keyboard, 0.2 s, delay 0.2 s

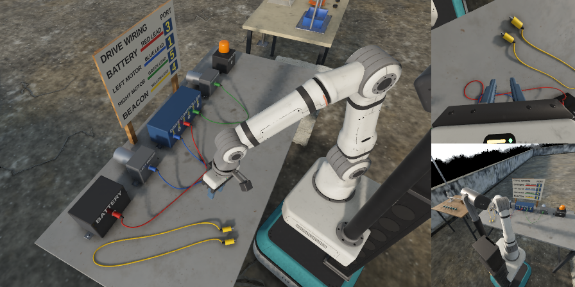R -10 750 432, -19 98 -3, -67 -15 -72, 30. Base. Camera 852, -1 77 64, 100 1 0

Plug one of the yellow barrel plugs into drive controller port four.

> d5 f2 s19 i1 q8 l3
